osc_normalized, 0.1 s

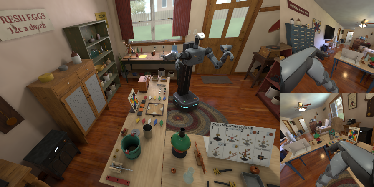R 350 -444 365, 75 26 -60, 34 -94 3, 96, tips 17 -13 122, 29 106 123, 6 107 125, -18 107 121. L 526 88 420, 36 -69 -63, -93 -28 -22, 96, tips 17 13 122, 29 -106 123, 6 -107 125, -18 -107 121. Base. Camera 1603 -1369 1074, -78 19 -59, 31 94 -11

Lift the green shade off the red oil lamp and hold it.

[0.000, 0.000, 0.000, 0.000, 0.000, 0.000, -1.00, 0.000, 0.000, 0.000, 0.000, 0.000, 0.000, 0.000, 0.000, 0.000, 0.000, 0.000, 0.000, 0.000, 0.000, 0.000, 0.000, 0.000, 0.000, -1.00, 0.000, 0.000, 0.000, 0.000, 0.000, 0.000, 0.000, 0.000, 0.000, 0.000, 0.000, 0.000, 0.172, -0.004, -0.097]
